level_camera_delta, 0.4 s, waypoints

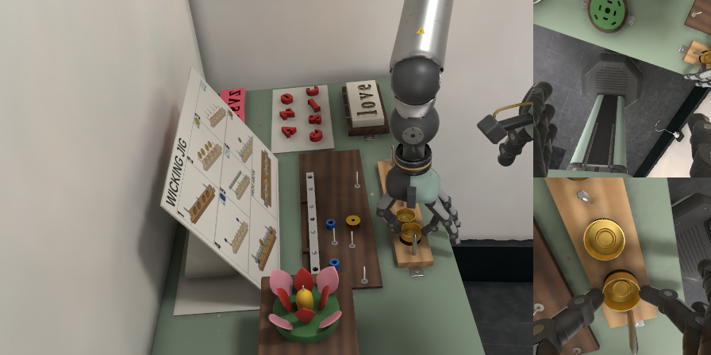R 178 756 738, 2 100 -1, 97 -3 -23, 33, tips 0 -27 145, 23 78 145, 0 24 146, -23 78 145. L 268 465 494, 0 100 0, -22 0 98, 126, tips 0 76 145, 23 -74 147, 0 -74 147, -23 -74 147. Base. Camera 800, -8 63 77, 99 12 0

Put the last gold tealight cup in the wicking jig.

R500510499500499500485t500508498i500500500m500488497r500500500 L500500500 B500500500
